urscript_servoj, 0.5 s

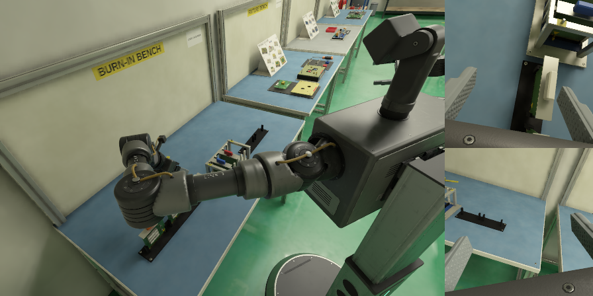R joints -16 65 61 120 -64 28 -124, 426 -455 409, 71 67 -21, 69 -59 42, 110. L joints 112 84 -117 95 -55 27 -127, 480 514 192, 36 -50 -79, -82 -57 -1, 90. Torso joints 797. Base. Camera -250 579 842, 73 -28 -63, -40 -91 -6
servoj([-0.2724, 1.1402, 1.0632, 2.0930, -1.1086, 0.4948, -2.1725]) # right
rq_move(0) # right
servoj([1.9517, 1.4731, -2.0366, 1.6623, -0.9648, 0.4682, -2.2249]) # left
rq_move(45) # left
set_torso([0.797])
set_base([0.000, 0.000, 0.0000])

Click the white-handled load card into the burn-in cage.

servoj([-0.2725, 1.1401, 1.0642, 2.0933, -1.1092, 0.4951, -2.1723]) # right
servoj([1.9260, 1.5126, -2.0347, 1.7769, -0.9160, 0.4000, -2.1695]) # left
rq_move(138) # left
set_base([0.000, 0.000, 0.0001])
